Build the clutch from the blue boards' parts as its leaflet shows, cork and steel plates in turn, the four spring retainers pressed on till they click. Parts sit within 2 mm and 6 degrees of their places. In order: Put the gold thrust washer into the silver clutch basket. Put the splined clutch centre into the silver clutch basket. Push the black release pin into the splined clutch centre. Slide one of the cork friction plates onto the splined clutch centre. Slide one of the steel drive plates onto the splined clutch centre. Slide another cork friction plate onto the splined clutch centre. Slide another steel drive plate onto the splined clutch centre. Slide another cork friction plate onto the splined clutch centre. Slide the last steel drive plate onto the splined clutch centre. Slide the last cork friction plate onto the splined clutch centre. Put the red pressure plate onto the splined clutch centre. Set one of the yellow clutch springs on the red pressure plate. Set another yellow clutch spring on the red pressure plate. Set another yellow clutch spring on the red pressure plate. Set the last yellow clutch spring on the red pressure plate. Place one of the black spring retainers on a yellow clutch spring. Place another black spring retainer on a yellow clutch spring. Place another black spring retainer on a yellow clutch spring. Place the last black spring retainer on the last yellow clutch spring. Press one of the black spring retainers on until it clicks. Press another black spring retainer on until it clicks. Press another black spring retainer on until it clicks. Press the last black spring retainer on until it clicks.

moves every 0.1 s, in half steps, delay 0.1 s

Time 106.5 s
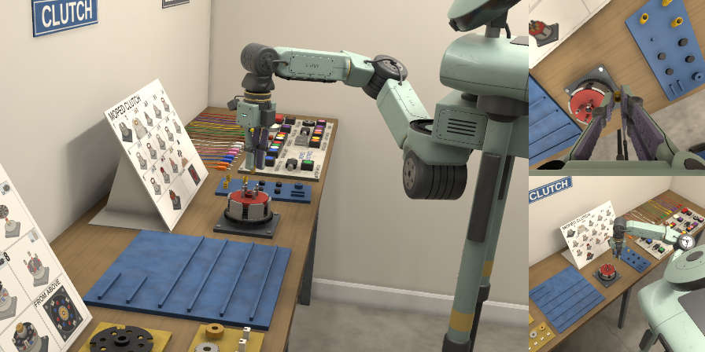C519 R501618622500600500568500573012e581569663

R510492438500530500500e478492490
R509502452499524498500e484490490
R505510469499514498500e486506499
R501512486e491514505
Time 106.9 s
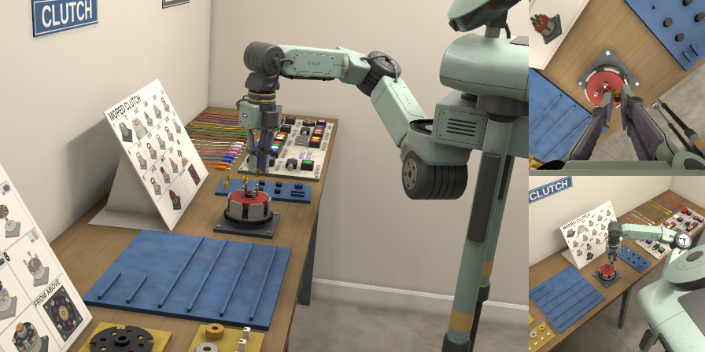C519 R504615609500600500583500556012e576568661

R500506497498502501500e497512505
Re500504503
R500500500
hold
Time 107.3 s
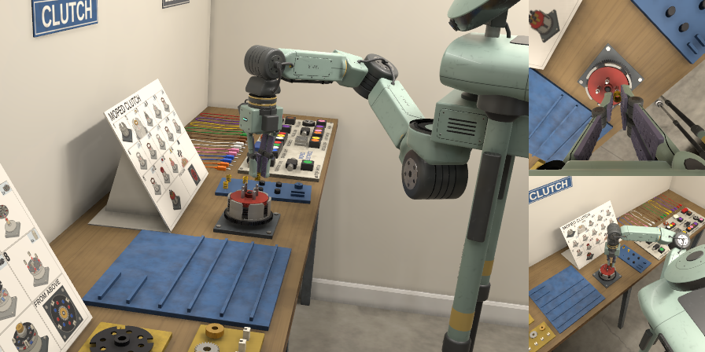C519 R504617607500600500584500554012e575570661

hold
hold
R500510500
R500522500
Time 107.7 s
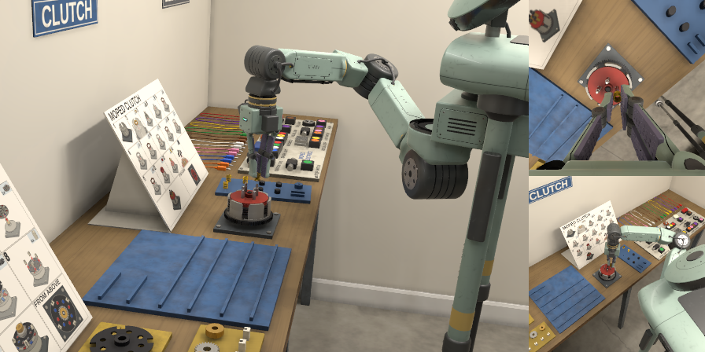C519 R504617607500600500584500554012e575570661

R500530500
R500530500
R500528500
R500524500
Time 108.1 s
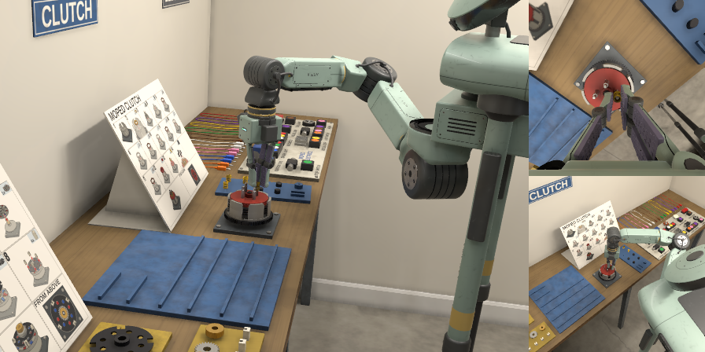C519 R504624607500600500584500554012e575572662

hold
R500504500
hold
hold
R500500500500500500505
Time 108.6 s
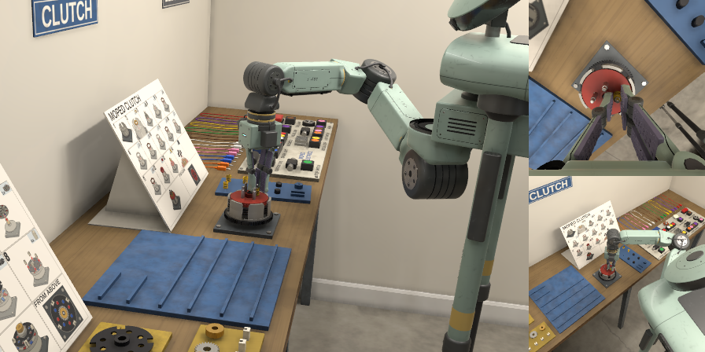C519 R504626607500600500584500554012e574573663

hold
hold
hold
R500498500
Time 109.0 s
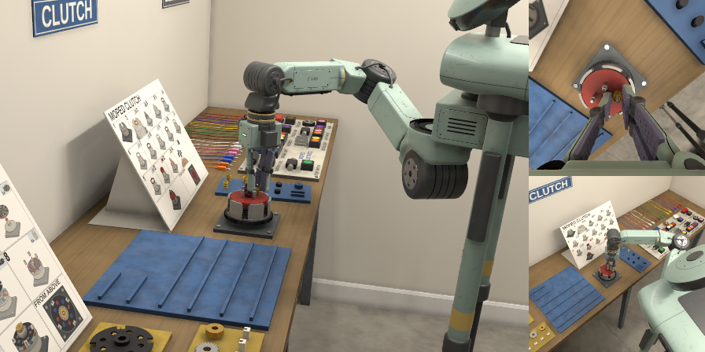C519 R504626607500600500584500554017e575573663

R500484500
R498468504500498500500
R493460522500486500500
R483462544500474500500
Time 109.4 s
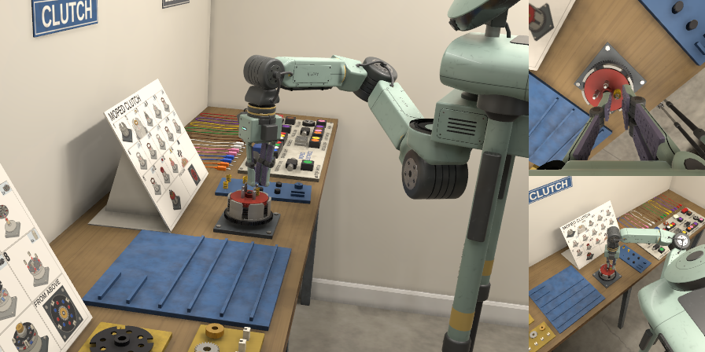C519 R503621608500600500583500556017e575572662

R474484568500468500500
R469510580502464499500
R467526584502464499500
R466532586500464500500
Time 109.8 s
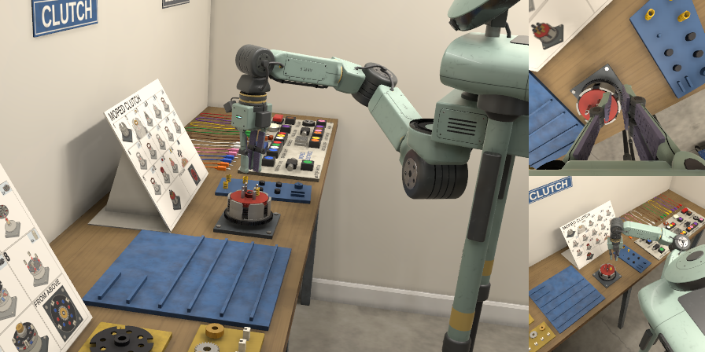C519 R498619623500600500567500574017e576575664

R466532586501462502500
R467532584501462502500e500520506
R468532581501464502500e500502500
R469532580503466500500
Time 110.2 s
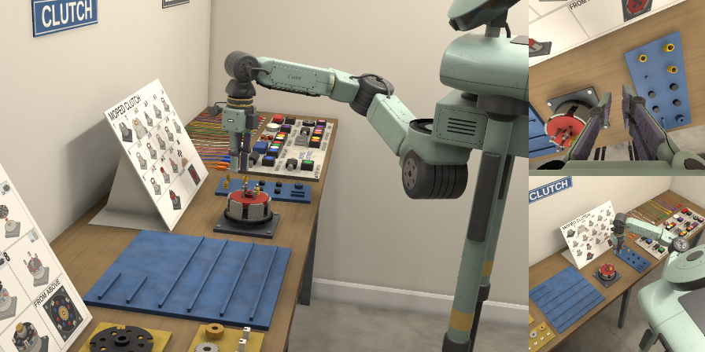C519 R490626641501600499544501590017e575583666

R471528573501468502500
R476526561501472502500
R485524540501482502500
R492520518503492500500
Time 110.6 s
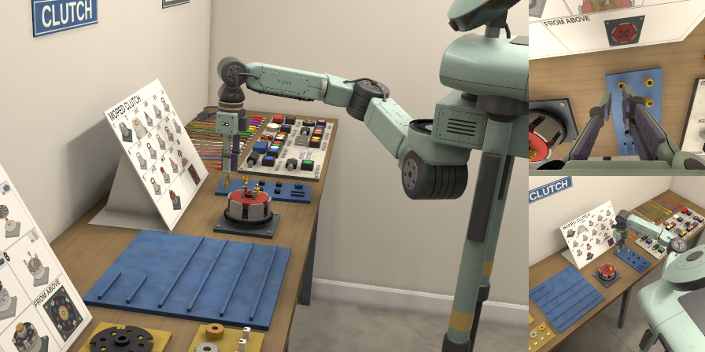C519 R485632656501600499523501597017e573586666

R497512505
R498504501501498502500
hold
hold
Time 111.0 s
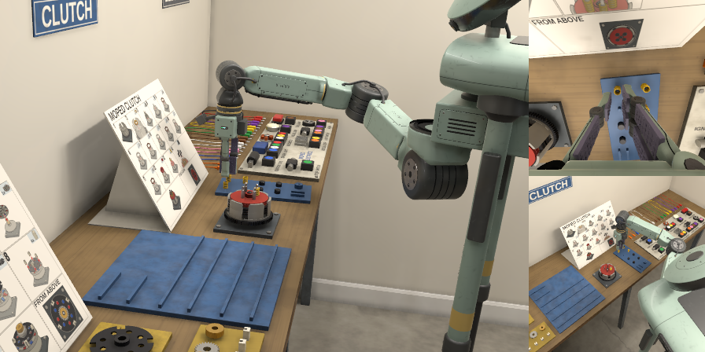C519 R484634657500600500520500598017e573587667

hold
R498514501500502500504
R498530501
R500534500
R500526500
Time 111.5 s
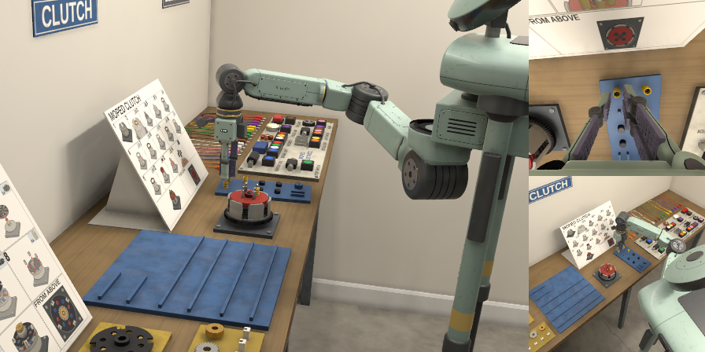C519 R484637657500600500521500598021e573589667

R500514500
hold
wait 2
R500500500500500500489
hold
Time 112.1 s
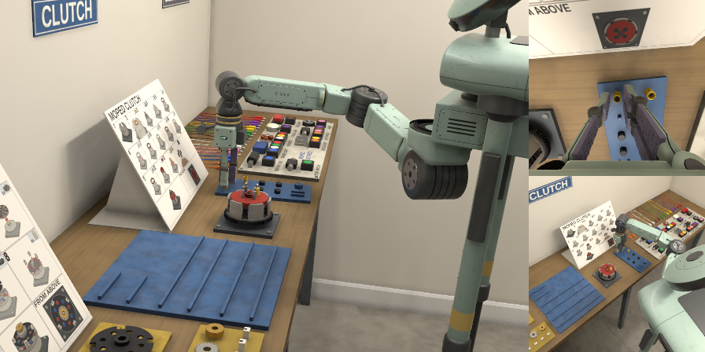C519 R484641657500600500521500598021e573590667

hold
hold
hold
hold
R500492500500500500497
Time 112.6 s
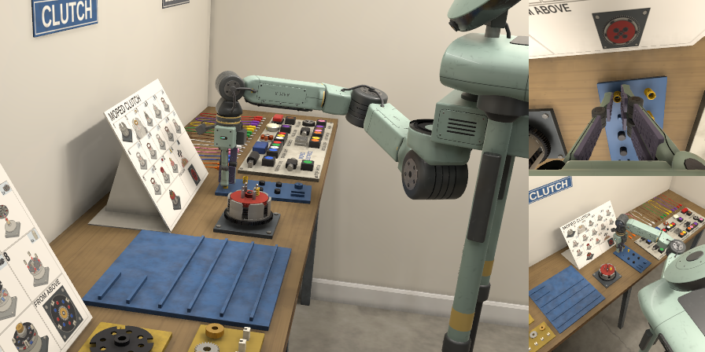C519 R484641657500600500521500598012e573590667

R500476500
R504460489500492500500
R509448468500478500500
R515448444500468500500
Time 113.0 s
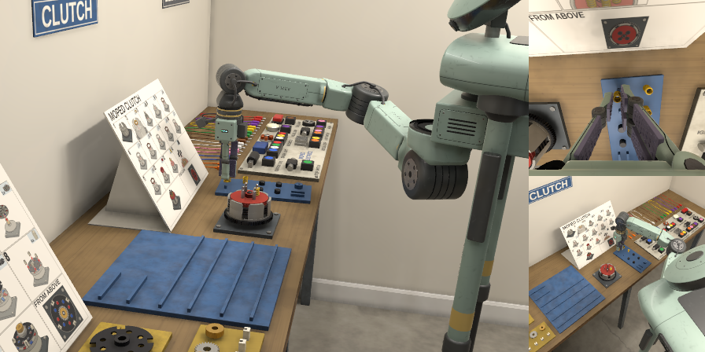C519 R485635656500600500517500599012e573588667

R518454429500464500500
R521462423500464500500
R522464419499464498500
R522464419499464498500
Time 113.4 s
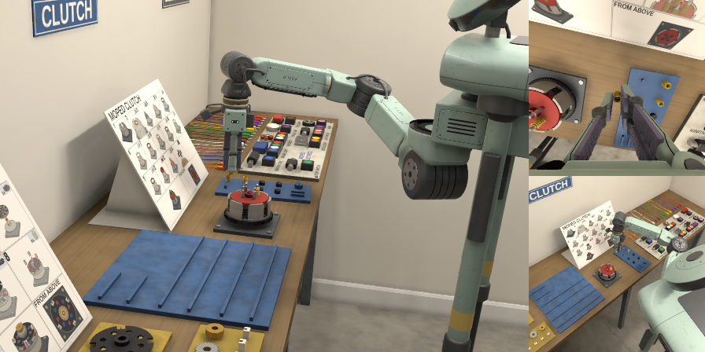C519 R488626642500600500493500600012e574583666

R522464419499466498500
R523466416499464498500
R522470419500466500500
R521478423500468500500
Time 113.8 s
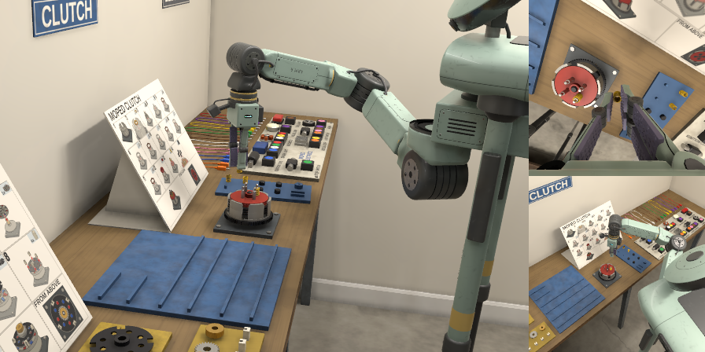C519 R494617622500600500464500593012e571579664

R517488432499472498500
R513500448499478498500
R506510471499488498500e486512499
R504512486
